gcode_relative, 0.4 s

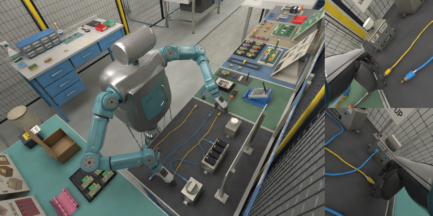R 415 -288 30, -3 -7 -100, 100 -1 -3, 14, tips 17 26 106, 17 68 108, 7 44 74. L 422 342 29, -3 7 -100, -99 10 3, 11, tips 18 -29 107, 18 -65 108, 6 -43 74. Base. Camera 712 -499 1056, -49 46 -74, 77 62 -13

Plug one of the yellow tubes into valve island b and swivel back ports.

T1 G91 G1 X0.2 Y10.8 Z-17.3 A0.0 B0.0 C0.5 S14.1
T2 G91 G1 X-0.9 Y-10.9 Z-15.3 A0.0 B0.0 C0.0 S10.4
